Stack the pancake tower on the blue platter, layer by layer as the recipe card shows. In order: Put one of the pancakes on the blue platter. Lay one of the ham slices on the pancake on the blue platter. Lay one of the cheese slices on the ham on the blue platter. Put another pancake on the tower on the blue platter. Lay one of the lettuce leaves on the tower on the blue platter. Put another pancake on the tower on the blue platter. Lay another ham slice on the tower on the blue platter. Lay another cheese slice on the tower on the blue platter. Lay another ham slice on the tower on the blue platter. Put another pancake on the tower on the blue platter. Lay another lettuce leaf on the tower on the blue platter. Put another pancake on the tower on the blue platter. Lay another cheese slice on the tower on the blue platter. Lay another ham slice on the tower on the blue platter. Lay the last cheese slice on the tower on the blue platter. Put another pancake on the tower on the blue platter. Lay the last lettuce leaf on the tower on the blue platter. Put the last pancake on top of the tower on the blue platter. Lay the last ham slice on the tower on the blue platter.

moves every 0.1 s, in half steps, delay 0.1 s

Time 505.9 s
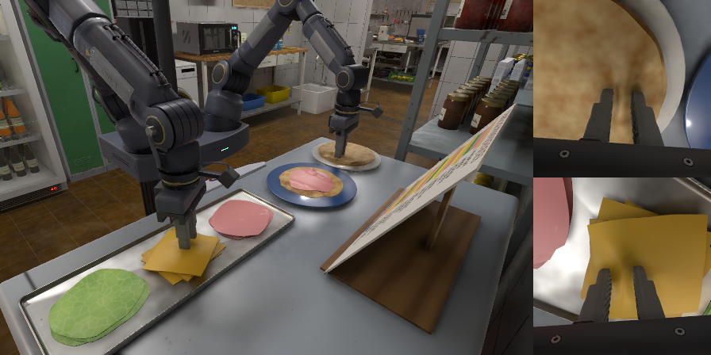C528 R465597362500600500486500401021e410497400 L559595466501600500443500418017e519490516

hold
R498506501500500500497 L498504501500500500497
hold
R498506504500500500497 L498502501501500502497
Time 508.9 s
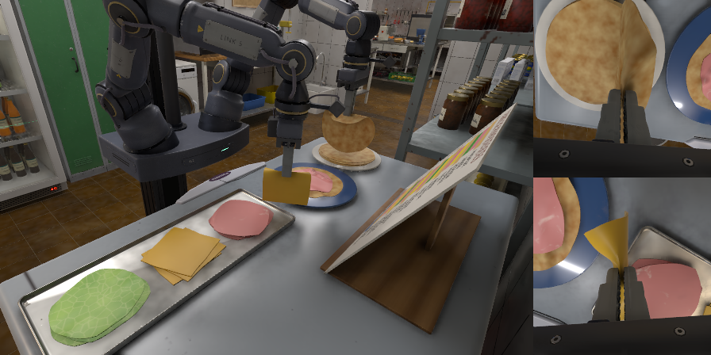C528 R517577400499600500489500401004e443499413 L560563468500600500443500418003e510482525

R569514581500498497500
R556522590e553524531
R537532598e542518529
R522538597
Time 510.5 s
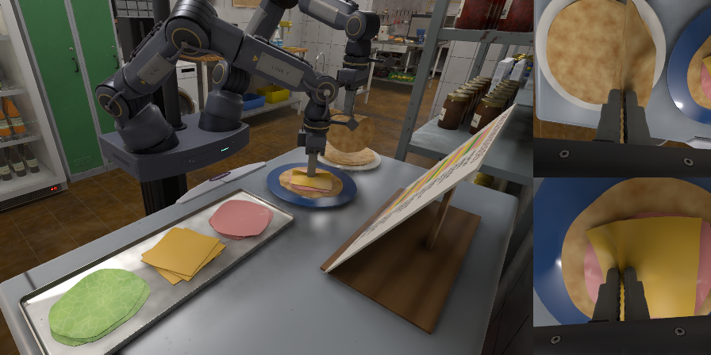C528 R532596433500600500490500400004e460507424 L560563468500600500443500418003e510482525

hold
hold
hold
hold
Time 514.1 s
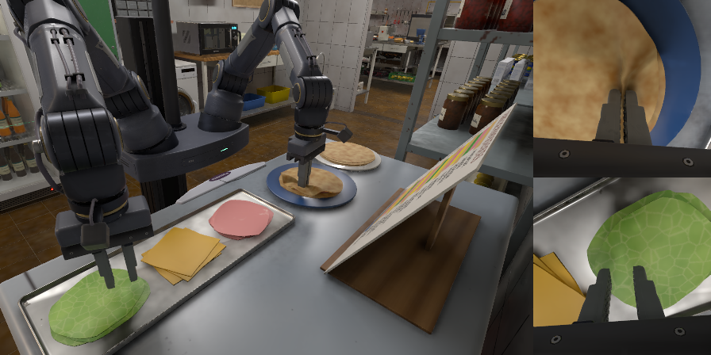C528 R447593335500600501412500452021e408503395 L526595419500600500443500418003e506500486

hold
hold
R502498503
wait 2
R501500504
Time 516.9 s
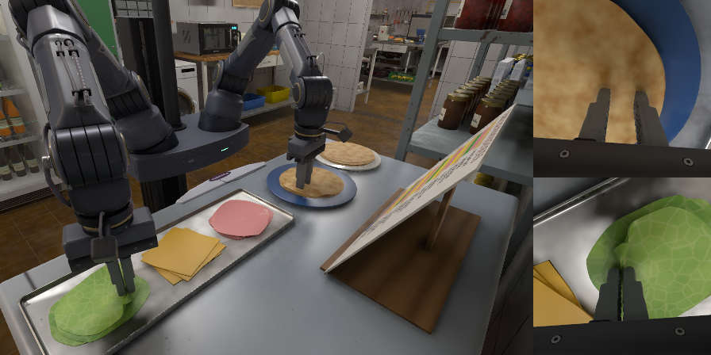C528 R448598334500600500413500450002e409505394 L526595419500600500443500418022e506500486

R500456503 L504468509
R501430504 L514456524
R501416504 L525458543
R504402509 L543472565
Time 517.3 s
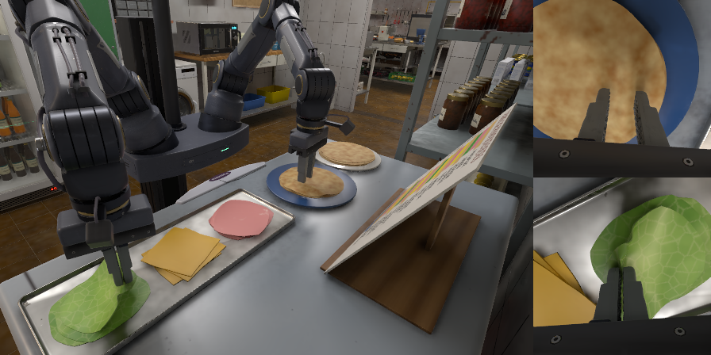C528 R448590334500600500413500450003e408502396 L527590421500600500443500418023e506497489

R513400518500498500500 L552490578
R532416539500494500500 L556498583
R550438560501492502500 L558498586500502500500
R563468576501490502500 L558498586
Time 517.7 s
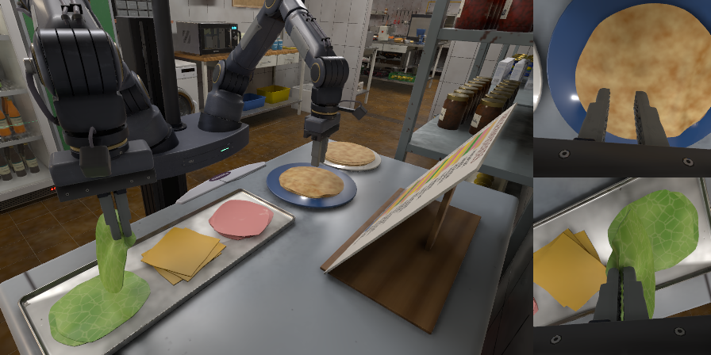C528 R453569340500600500415500447003e408493404 L539587438500600500443500418023e512490503

R570488583500490500500e512482521 L558500586
R570498583500492500500 L555500581
R571502584500492500500 L556500583
R570502583500490500500 L548506572
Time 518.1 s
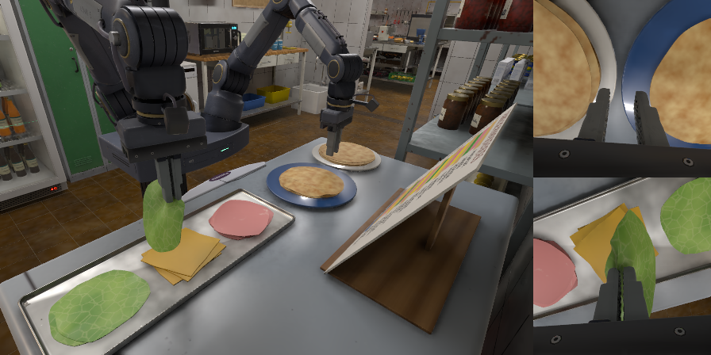C528 R466566355500600500418500442003e410490408 L551587454500600499442500418023e515488512

R571500584502490499500 L541510562
R571500584502490499500 L531512547
R570500583500492500500 L521510534
R570502583500492500500 L510506518
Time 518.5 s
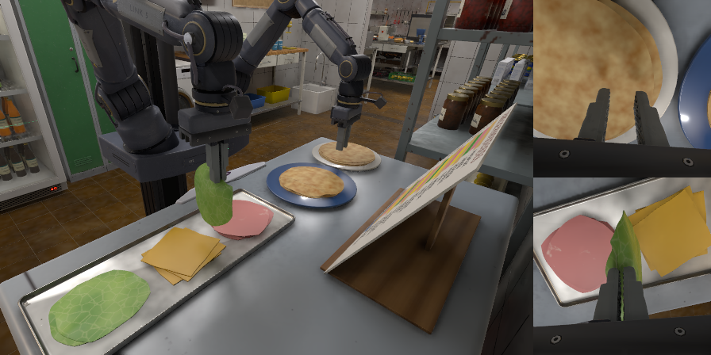C528 R484567375500600500423500436003e419488412 L560589468500600499442500418023e518488520

R570502583500490497500 L502502506
R567500582500490497500
R570500585500490500500
R569502581500492500500
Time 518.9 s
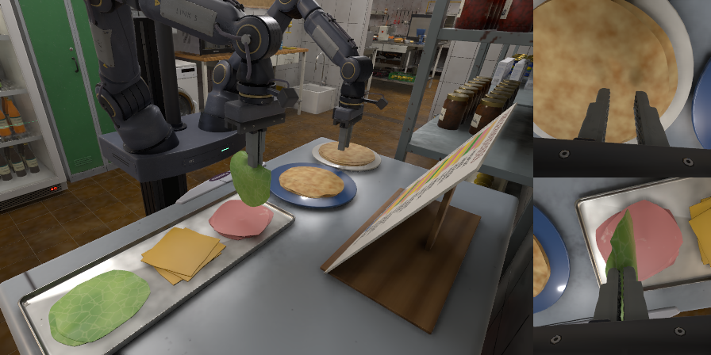C528 R500567393500600500428500431003e429488416 L561590469500600500442500418023e518489520

R570506578500492500500
R568514579e559522515
R567524578
R566538573
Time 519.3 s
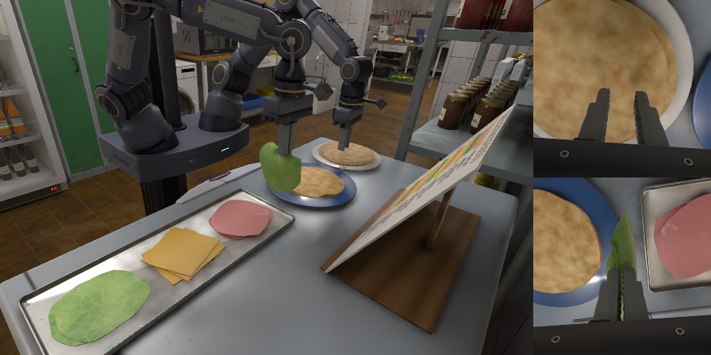C528 R513569408499600500431499428003e438491419 L561590469500600500442500418023e518488520

R562546571
R560552568
R558554565
R550550558
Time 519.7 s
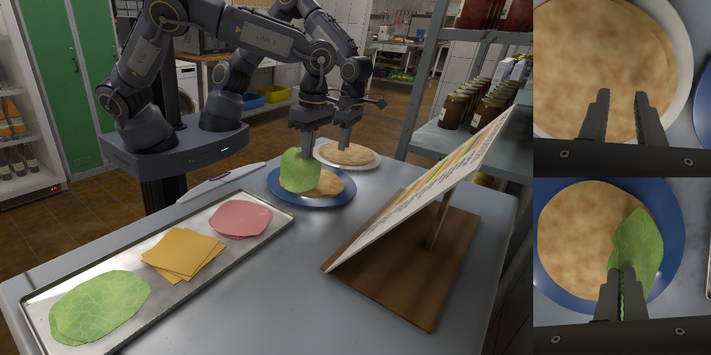C528 R530581425499600500431499428003e456501427 L561590469500600500442500418023e518488520

R541544547
R526544530
R513542515
R503534505
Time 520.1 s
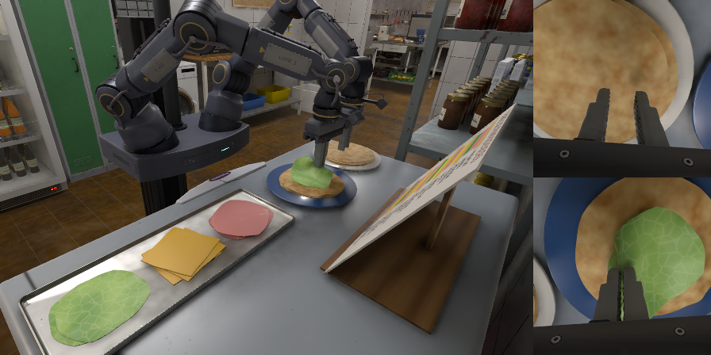C528 R538590434499600500431499428003e463506431 L561590469500600500442500418023e518488520

R498524501
R494510499
hold
hold
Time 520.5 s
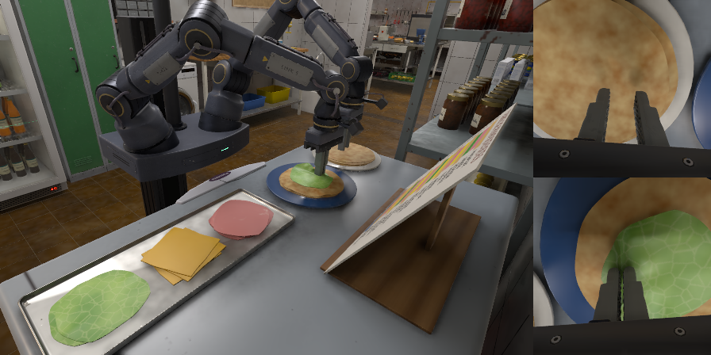C528 R538595434500600500431500428003e465508431 L561590469500600500442500418023e518488520

hold
R496502501500498500500
R496504501500498500517
hold
hold
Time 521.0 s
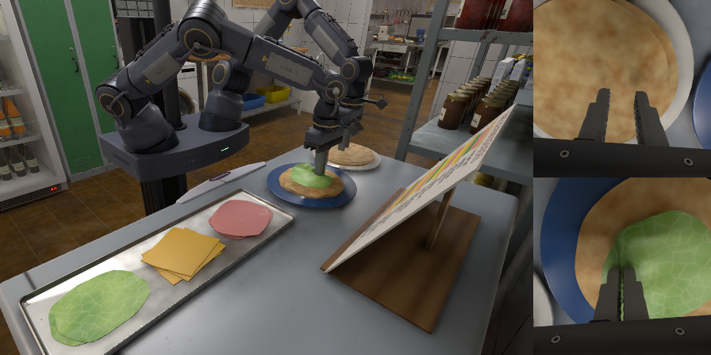C528 R538595434500600500431500427004e465508431 L561590469500600500442500418023e518488520

hold
R496500498
R496486498
R492470496
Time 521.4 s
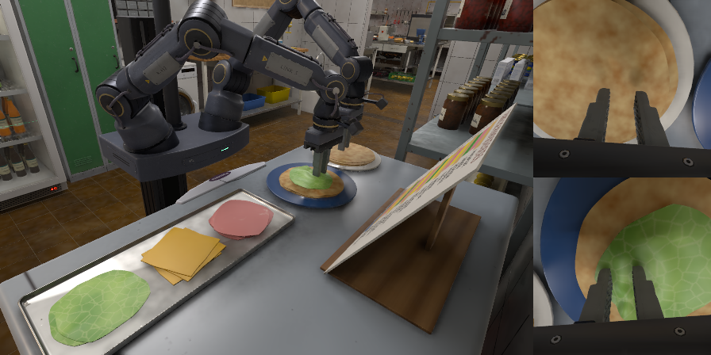C528 R538595434500600500431500427019e465508431 L561590469500600500442500418023e518488520

R480458485500502500500
R464456466500504500500
R448472446
R435488436500504500500e446474455
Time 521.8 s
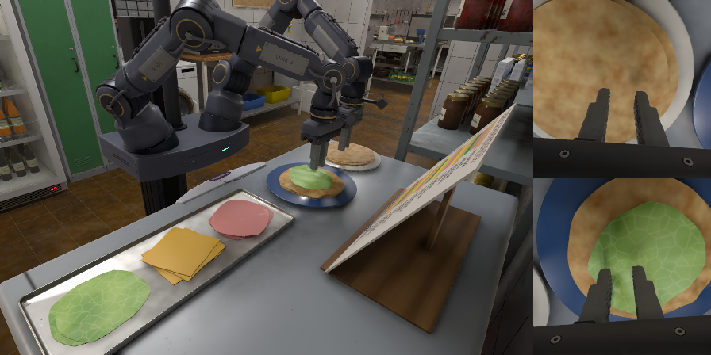C528 R535588431500600500430500428020e460503429 L561590469500600500442500418023e518488520

R431496429500504500500
R431498429500504500500
R429500430500504500500
R428500429500504500500
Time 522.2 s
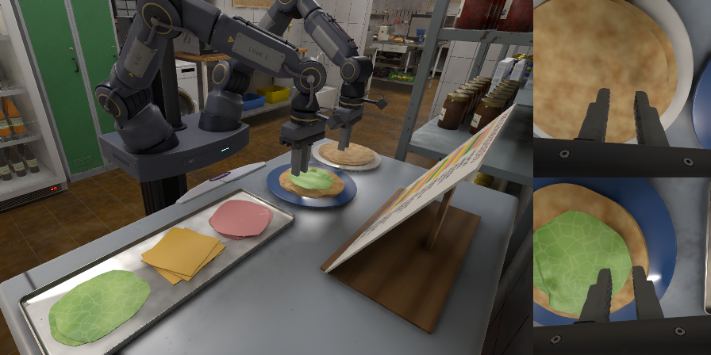C528 R518586414500600500428500431020e444496418 L561590469500600500442500418023e518488520

R431500429500504500500
R433502432500504500500
R441512441501504502500
R451522451500504500500
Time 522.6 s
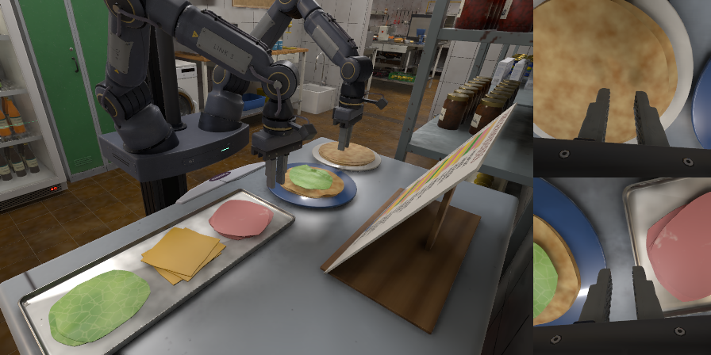C528 R505587401501600500426500432020e436493414 L561590469500600500442500418023e518488520

R465524468500504500500
R477520477498504501500
R488510489
hold
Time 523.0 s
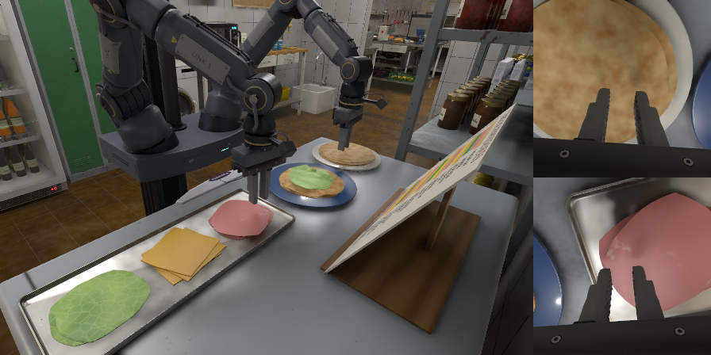C528 R497592392500600500424500435020e431494411 L561590469500600500442500418023e518488520

hold
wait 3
R497500500
hold
hold
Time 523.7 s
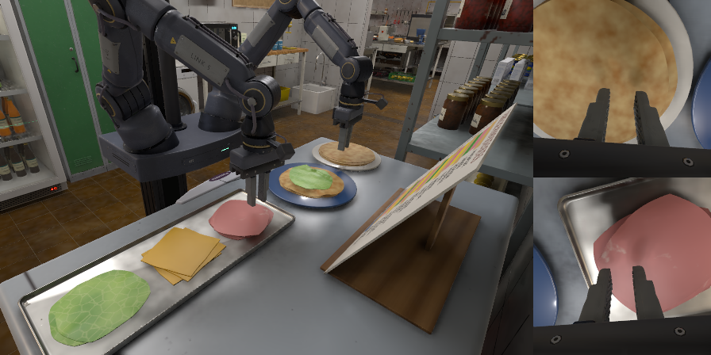C528 R497592392500600500424500435020e431494411 L561590469500600500442500418023e518488520

hold
R498514501 L494514495
R498528501500498500500 L490528490
R498530501 L493530490
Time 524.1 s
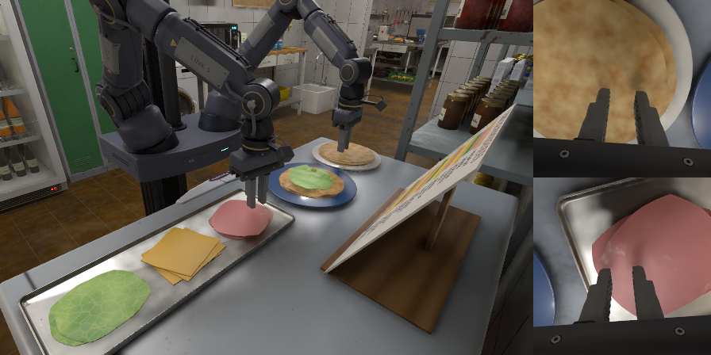C528 R497594392500600500424500435020e432495410 L561592468500600500442500418023e519489519

R498520501502498499500 L496520498
R497508502 L498510501
hold
hold
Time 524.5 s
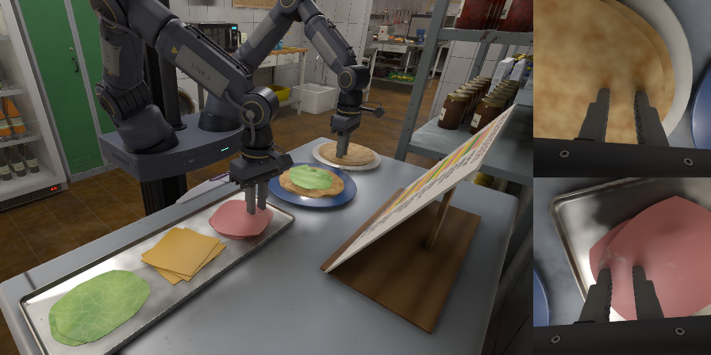C528 R497597392501600500425501434020e433496409 L560595467500600499442500418023e520491517

R498506501500500500497 L497504502501502502497
hold
L498504504500500500500
R497506502500500500508 L497504502500500500508
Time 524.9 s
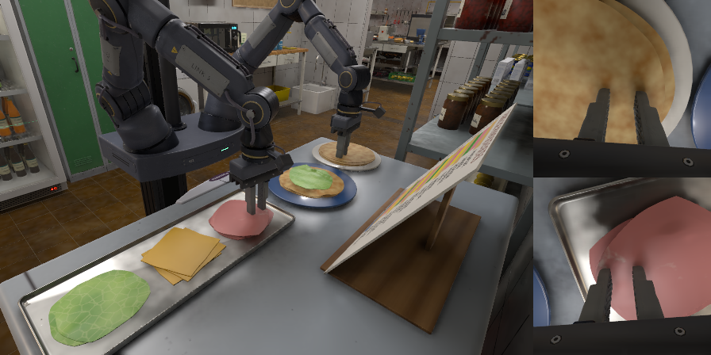C528 R497597391501600500425500434017e433496409 L560595467500600500442500419020e520491517

R498504504500500500497 L498504501500500500497
hold
hold
R500506503501498502508
hold
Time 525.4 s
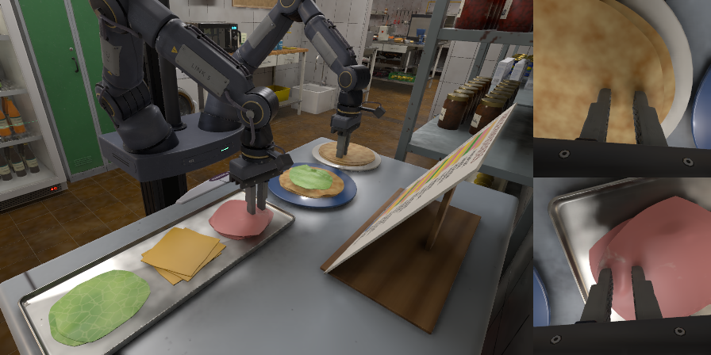C528 R497597391500600500425500434015e433496409 L560595467500600500442500419018e520491517

R498504504500500500497 L497504502500500500497
hold
L497504502501500502497
R497506502500500500508
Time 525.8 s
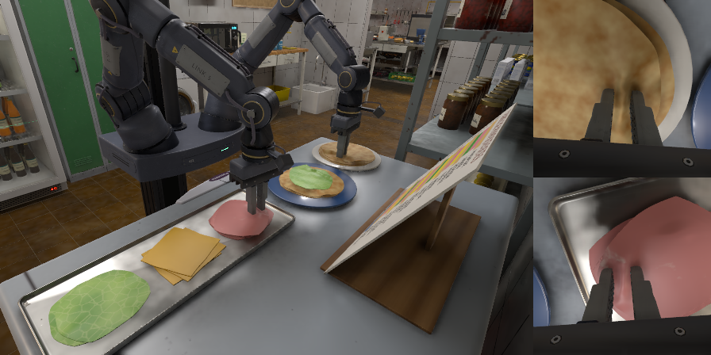C528 R497597392500600500425500434016e433496409 L560595467501600500442500419013e520491517

R497506502500500500508 L497504502500500500497
R497504502500500500497
L500504503500500500497
hold
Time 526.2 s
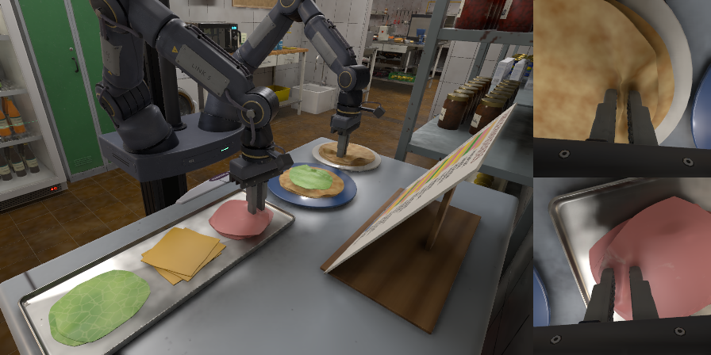C528 R497597392501600500425500434013e433496409 L560595467501600500442500419005e520491517

R500506503501500502497 L497504502501500502497
R500506503
R500504503500500500497
hold
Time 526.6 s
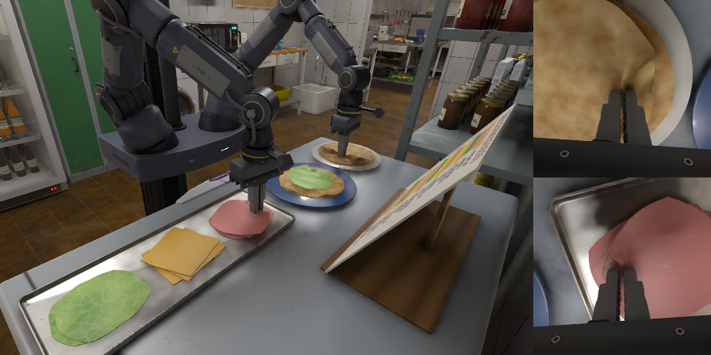C528 R497597391500600500425500434002e433496409 L560595467500600500442500419003e520491517

hold
L497504502500500500508
hold
R498506504500498500508
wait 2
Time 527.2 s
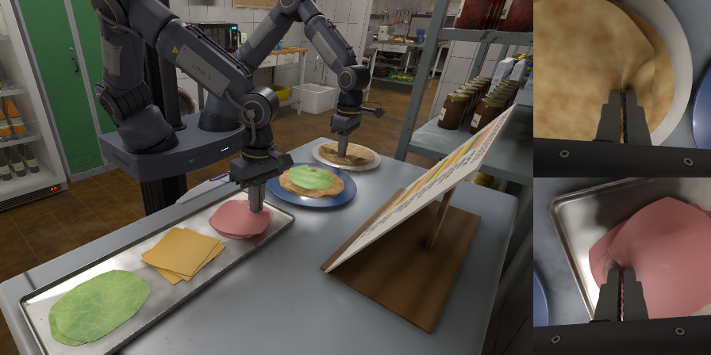C528 R497597392500600499425500434002e433496409 L560595467500600500442500419003e520491517

hold
hold
hold
hold
R500482503 L499486506
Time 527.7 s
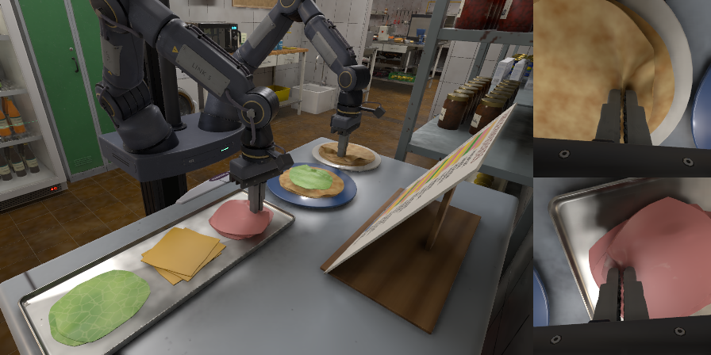C528 R497597392500600499425500433003e433496409 L560595467500600500442500419003e520491517

R500458503 L502468506
R497434502 L502450506
R497420502e475478510 L500440507
R501406504 L503428508
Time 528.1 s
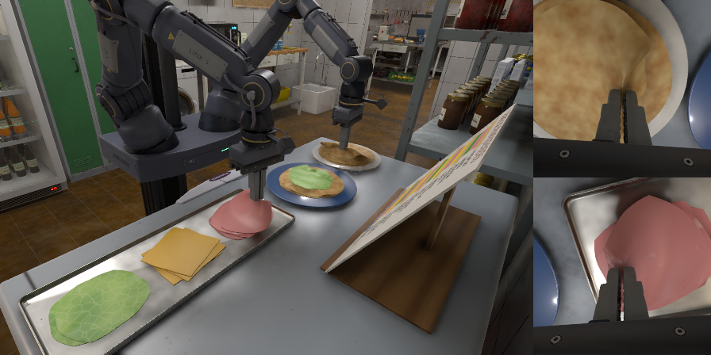C528 R497585392500600500426500433003e429492412 L561586468500600500442500419003e517487521

R507398510500498500500 L504420509
R527412528 L504424509
R547434550501496502500 L503432508
R562472564 L505444507
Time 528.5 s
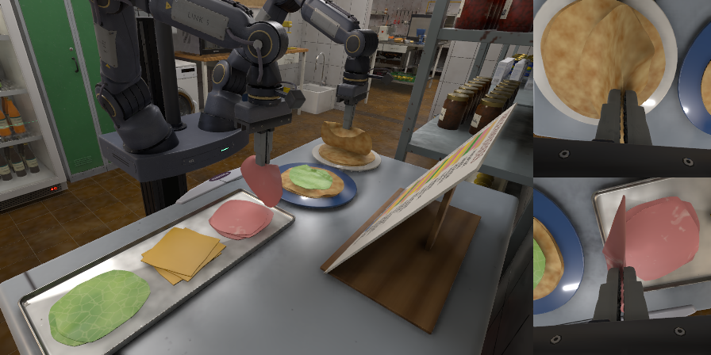C528 R501568396500600500426500432003e427488415 L562572470500600500442500419003e514484524

R569502574500498500500 L503454508
R569526574499498498500 L501466504
R567536570499496498500 L500476503
R566546569 L498488501
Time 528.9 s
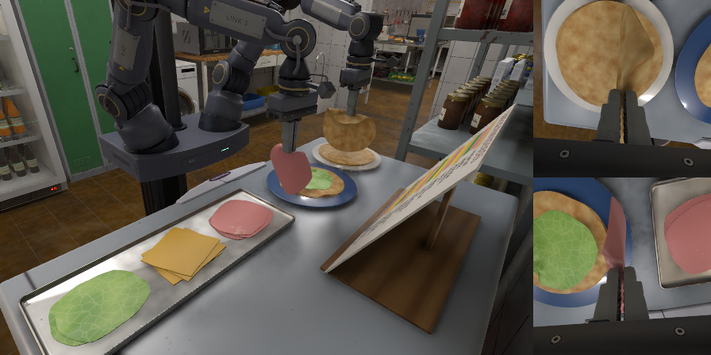C528 R518571413500600500428500430003e442492421 L563562471500600500442500419003e512482527

R563550566502498499500 L498496501
R563552566502498499500
R559550563
R553548558e559548525
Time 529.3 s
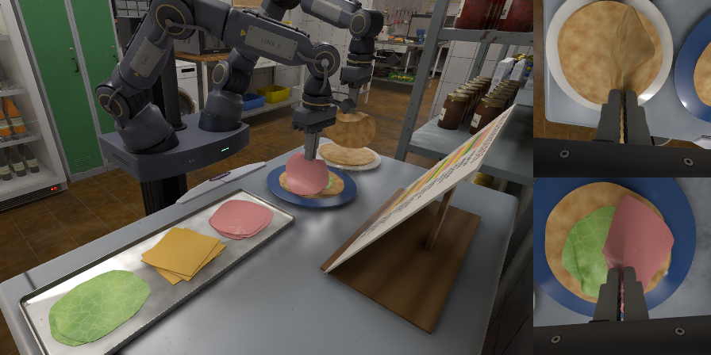C528 R532582427499600500429500430003e457501427 L563562471500600500442500419003e511482527

R542544546
R527544528
R511542512
R501534504
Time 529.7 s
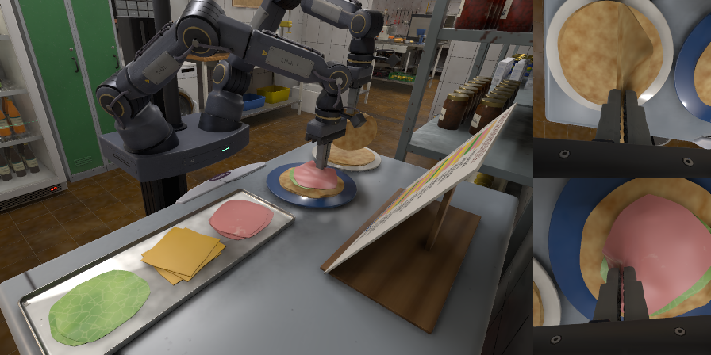C528 R539592434500600500429500430003e465509431 L563562471500600500442500419003e511482527

R497522500
R496510498
hold
hold
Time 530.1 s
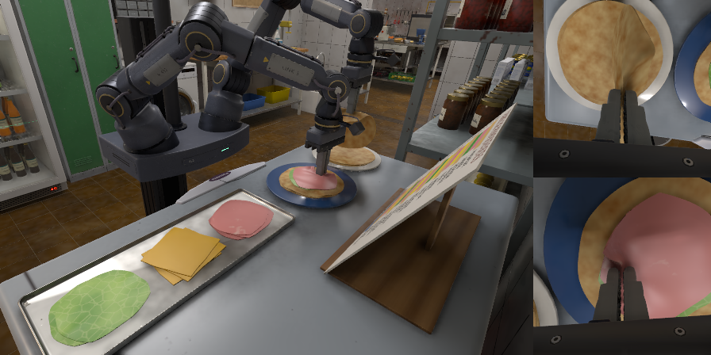C528 R539595434500600500429500430003e465509430 L563562471500600500442500419003e511482527

hold
hold
R496502501500500500517
hold
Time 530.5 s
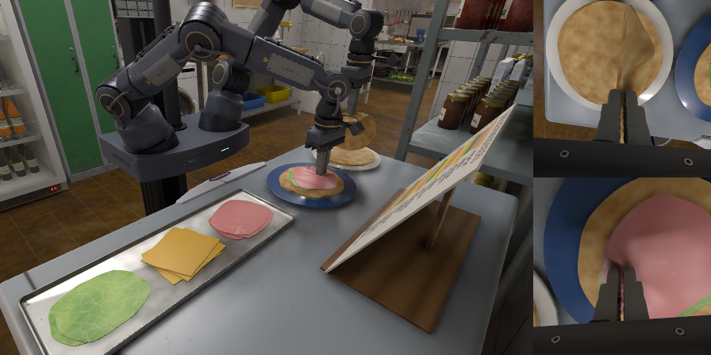C528 R539595434500600500429501430003e465509430 L563562471500600500442500419003e512482527

hold
hold
hold
R496502498
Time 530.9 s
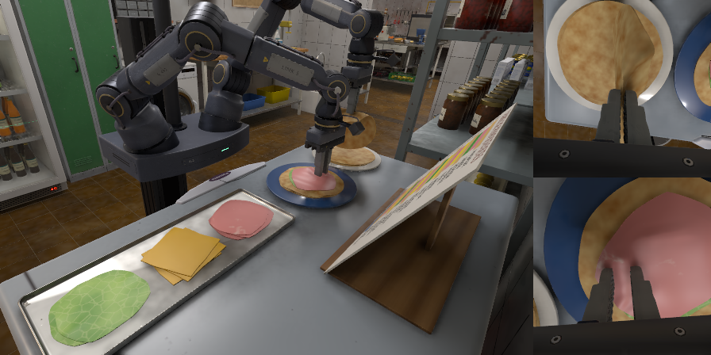C528 R539595434500600500429501430020e465509430 L563562471500600500442500419003e512482527

hold
R494492499
R493474497
R482460485500498500500 L489498488
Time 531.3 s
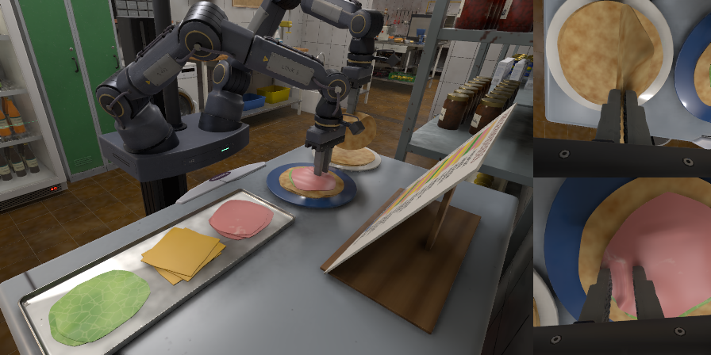C528 R539593434500600500429500430020e465509430 L563562471500600500442500419003e512482527

R465456468500496500507 L475498471
R444468449500494500500 L461498452
R427484434500490500500 L454502437
R418494425500488500500 L447510428
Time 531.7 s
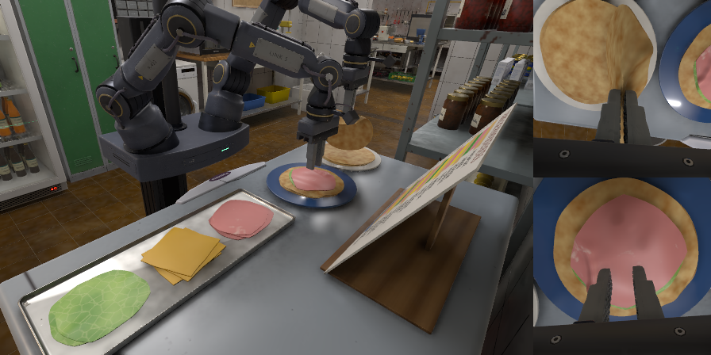C528 R531586426500600500432500427020e458503427 L557562463500600500442500419003e511482524

R420498424500486500500e434476451 L441520419
R420500424500486500500e435482453 L439530416
R419500427500488500500 L441538419
R419498427498488501500 L442544421
